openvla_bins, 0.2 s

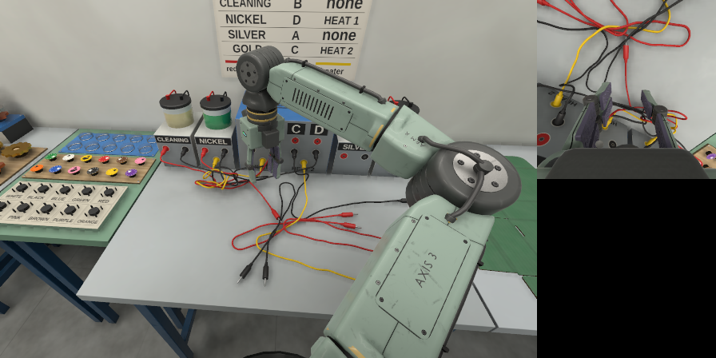R -13 -17 619, 0 75 66, -88 32 -36, 48. Base. Camera 1301, 0 -75 -66

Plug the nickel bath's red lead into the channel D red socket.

135 148 131 128 128 128 36 128 128 128
